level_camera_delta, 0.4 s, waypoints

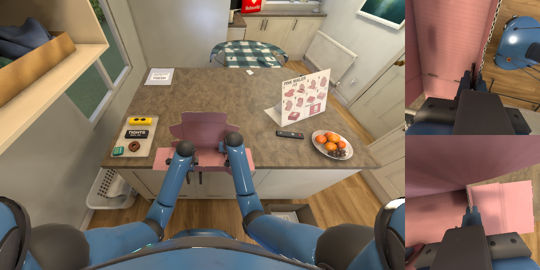R 129 699 437, -1 94 33, 100 0 2, 2. L -63 709 344, 1 99 12, 1 12 -99, 15. Base. Head 0 52. Camera 1663, 0 78 62, 100 0 0

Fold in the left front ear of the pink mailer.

R501512502499500500498 L500501502499500500537 B500500500
